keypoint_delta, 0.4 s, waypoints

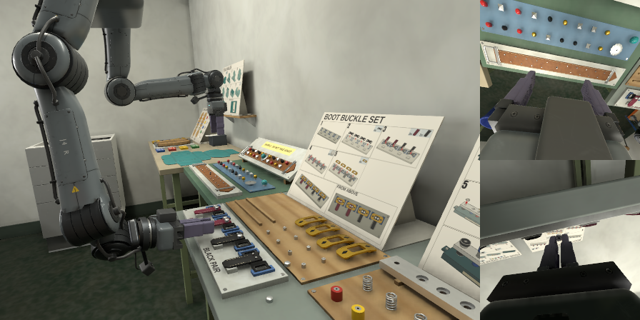R -96 285 670, 87 14 48, -48 -1 88, 11. L -104 128 1283, 0 100 0, 33 0 -94, 94. Base. Camera 1130, -1 20 98, 100 7 0

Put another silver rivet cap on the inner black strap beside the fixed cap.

R486528527511460469528460453 L501500500 B500500500
